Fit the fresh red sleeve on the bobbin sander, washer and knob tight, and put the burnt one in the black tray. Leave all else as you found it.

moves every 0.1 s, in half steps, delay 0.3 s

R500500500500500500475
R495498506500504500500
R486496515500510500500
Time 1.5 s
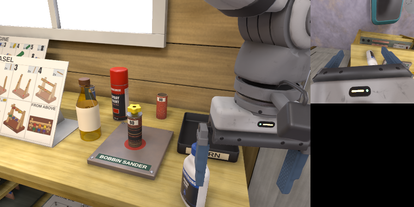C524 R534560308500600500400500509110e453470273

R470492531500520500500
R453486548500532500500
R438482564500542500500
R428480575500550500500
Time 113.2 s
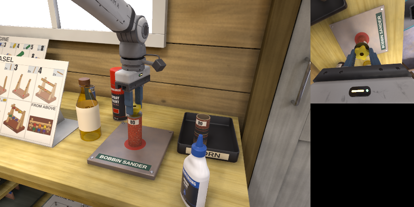C524 R485572390500600500443500418037e452480310

R498500501500610500500
R498500501500610500500
R498500501500610500500
R500500500500608500500
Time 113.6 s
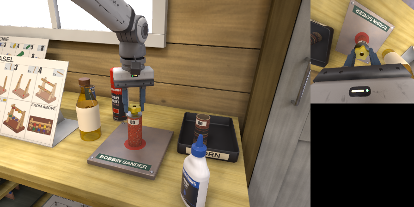C524 R485572391500600500401500484037e452480310

R500500500500608500500
R500500500499610498500
R500500500499610498500
R500500500499610498500
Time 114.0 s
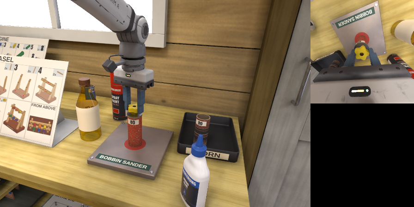C524 R485572391500600500420500560037e452480310

R500500500499610498500
R500500500499608498500
R502498499499608498500
R502498499499610498500
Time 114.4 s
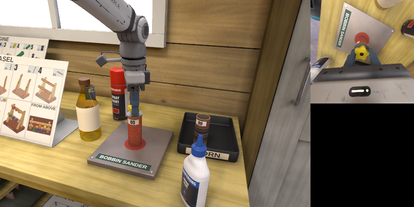C524 R485572391500600500488499599037e452480310

R502498499499610498500
R502498499500610500500
R502498499500610500500
R500498497498608501500
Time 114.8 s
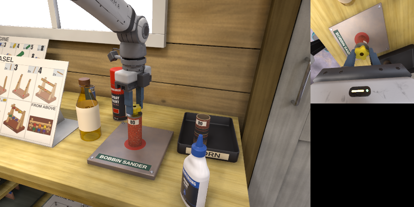C524 R486572391500600501564499577037e452480310

R500498497500608500500
R499498498500586500500
R499498498500544500500
hold
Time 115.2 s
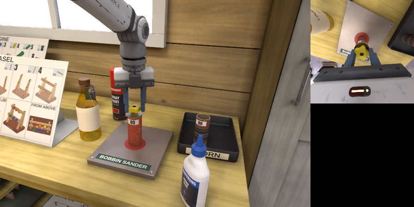C524 R486572391500600501600500508037e452480310

hold
R500498500500500500513
hold
hold
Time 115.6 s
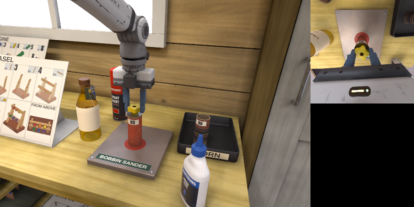C524 R486572391500600500598500479037e452480310

hold
R500500500500492500500
R499500498498454501500
R499500498498414501500
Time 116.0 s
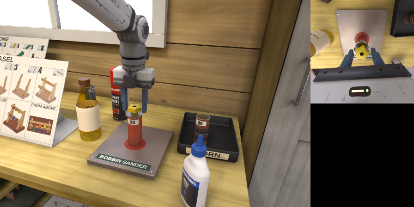C524 R486572391500600500598500479050e452480310

R500500500500396500500
R500500500500392500500
R500500500500390500500
R500500500500390500500
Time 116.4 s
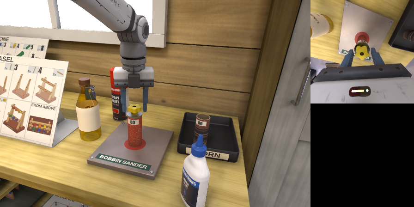C524 R486572391500600500598500521050e452480310

R500500500498390501500
R500498500498392501500
R500500500500392500500
R500500500500390500500
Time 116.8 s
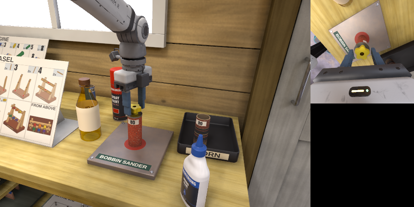C524 R486572391500600500553500585050e452480310

R499500498498390501500
R498500501498392501500
R498500501500392500500
R500498500500390500500
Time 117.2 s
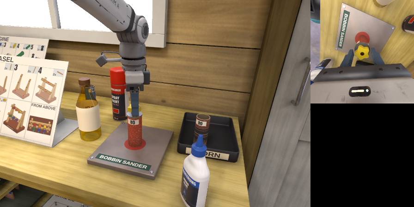C524 R486572391500600500475500597050e452480310

R500498500500390500500
R500500500498392501500
R500500500498392501500
R500500500500390500500
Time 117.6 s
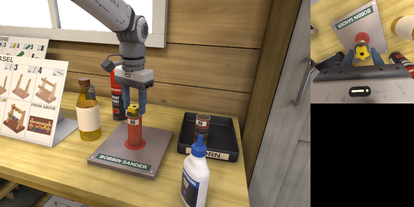C524 R485572391500600500413500549050e452480310

R499500498500390500500
R499500498500390500500
R500500500500392500500
R500500500500392500500
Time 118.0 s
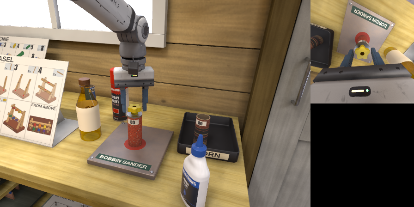C524 R485572391500600500404500471050e452480311

R500498500500390500500
R500498500500390500500
R500500500500392500500
R500500500498392501500
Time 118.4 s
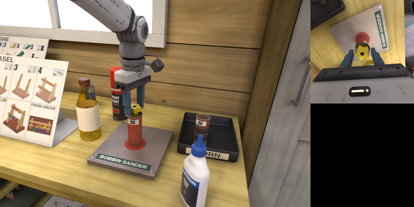C524 R485572391500600500455500411050e452480310

R498500501498390501500
R498500501500398500500
R499500498500436500500
R500498497500476500500
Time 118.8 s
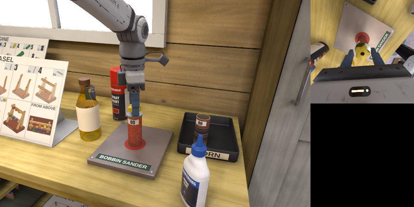C524 R485572391500600500533500406050e452480310

hold
R500500500
R500500500500500500460
R500500500500500500460
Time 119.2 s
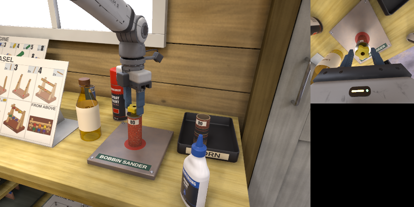C524 R485572391500600500567500426050e452480310

R500500500500500500460
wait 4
R500498500500500500460
hold
hold
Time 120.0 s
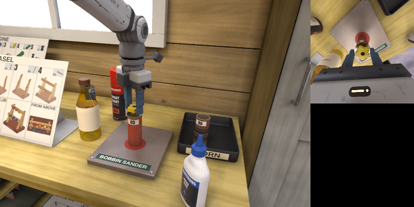C524 R485572391500600500567500426040e452480311

R500498500500508500500
R501498502500544500500
R501500502502584499500
R501500502502602499500
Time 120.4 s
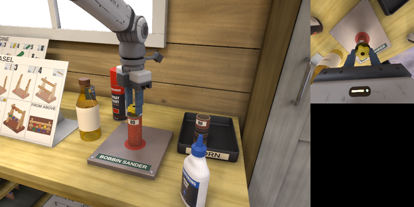C524 R485572391500600500566500425037e452480311

R501500502502606499500
R501500502502606499500
R503500500502606499500
R503500500502608499500
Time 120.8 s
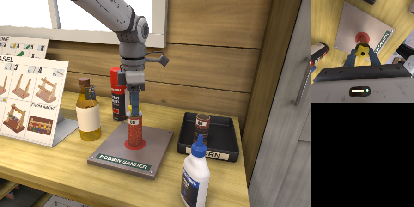C524 R485572391500600500512500401037e452481311

R502500499500608497500
R502500499500606497500
R502500499500606497500
R502500499500606497500
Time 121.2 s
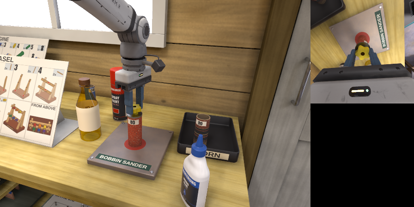C524 R486572391499600500438499421037e452481311

R502500499500606497500
R502500499499606498500
R500498497499606498500
R500498497499608498500
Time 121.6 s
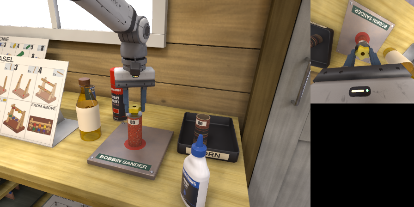C524 R486572391499600500401499488037e452481311

R499498498499600498500
R499498498499562498500
R500498500499524498500
hold
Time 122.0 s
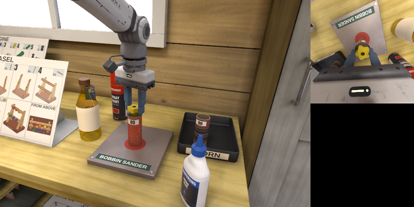C524 R486572391499600501421499562037e452480310

hold
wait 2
R499498498499542498500
R499498498499586498500
R499500498499604498500
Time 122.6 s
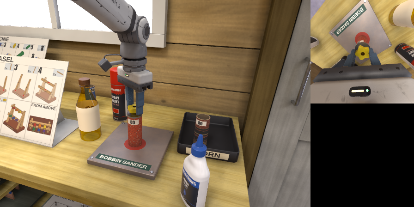C524 R486572391499600501434499575037e452480310

R499500498499600498500
R499500498500568500500
R500500500500532500500
hold
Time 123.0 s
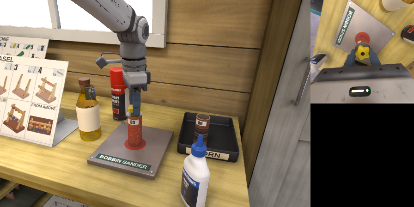C524 R486572390500600501476499597038e452480310

hold
R502500499500528500500
R502500499500548500500
R500500497500538500500
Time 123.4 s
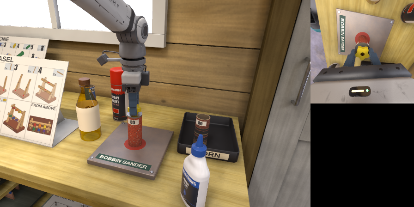C524 R485572391500600500504499600038e452480310

hold
R500500497498510501500
hold
hold
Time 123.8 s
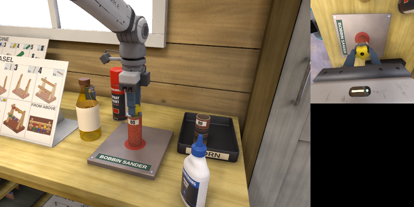C524 R485572391500600500523499597039e452480310

R500500497500506500533
hold
hold
R499498498
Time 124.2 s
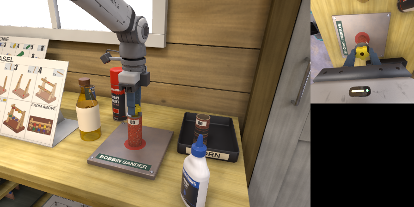C524 R485572391500600500525500597038e452480310

hold
hold
R500498500
R500490500
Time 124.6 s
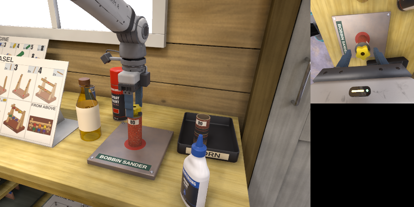C524 R485572390500600500527500596069e452480310

R500476500
R500452500500498500500
R499432496500492500500
R493424483500474500500
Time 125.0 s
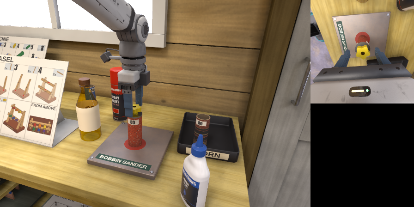C524 R485571390500600500527500596071e452480310

R487428468498454501500
R480434455498432501500
R477444447500420500500
R478452449500422500500
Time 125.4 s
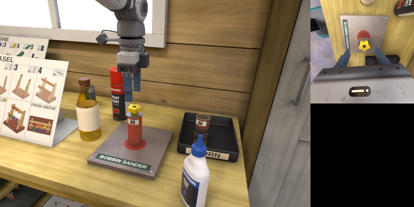C524 R484557388500600500514500599071e450478305

R482460457500434500500
R488474472498454501500
R493484483497472500500
R497494492
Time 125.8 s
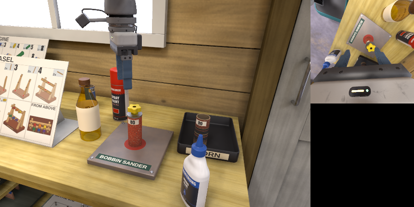C524 R480545378500600501460499592071e445472294

R498498497500496500500
hold
hold
hold
